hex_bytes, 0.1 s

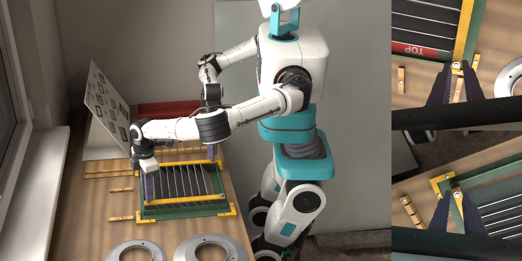R 55 1050 1561, 0 100 0, -36 0 -93, 22. L -170 1051 1314, 0 100 1, 44 0 -90, 22. Base. Camera 1135, 0 52 85, 100 1 0

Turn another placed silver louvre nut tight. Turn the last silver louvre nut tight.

78F79274D800800800D31861883774800800800D4E800800800
